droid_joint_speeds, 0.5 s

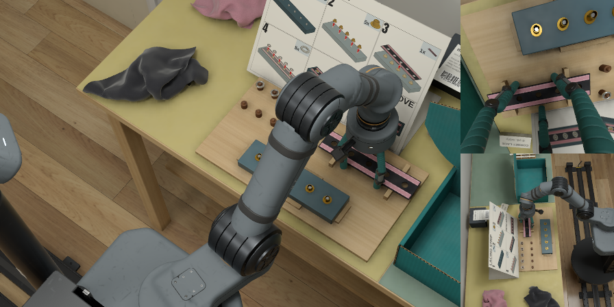R joints 17 -10 29 108 -13 48 -50, 564 -92 888, 1 0 -100, -50 87 -1, 82. Torso joints 722. Camera -179 -441 2362, 35 36 -86, 60 -79 -8

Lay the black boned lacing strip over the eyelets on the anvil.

[0.00, 0.00, 0.00, 0.00, 0.00, 0.00, 0.00, 0.51, 0.000]
